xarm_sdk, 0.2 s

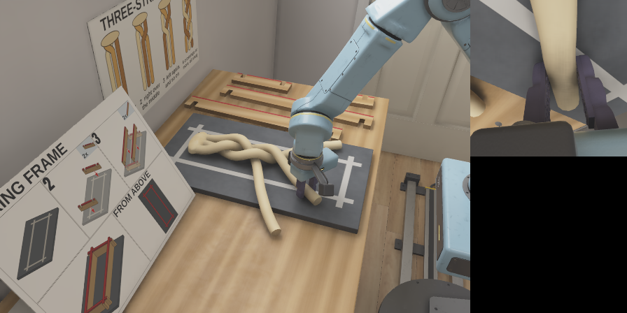R 491 165 31, 0 -1 -100, -62 -79 1, 23. Base. Camera 387 884 687, 27 -74 -62, -94 -35 0
arm.set_servo_cartesian([490.7, 165.0, 30.6, 179.7, -0.1, -38.2])
arm.set_gripper_position(271)
base.move(0.0, 0.0, 0.0)

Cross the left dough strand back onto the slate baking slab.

arm.set_servo_cartesian([490.7, 165.1, 30.8, 179.7, -0.1, -38.3])
arm.set_gripper_position(448)
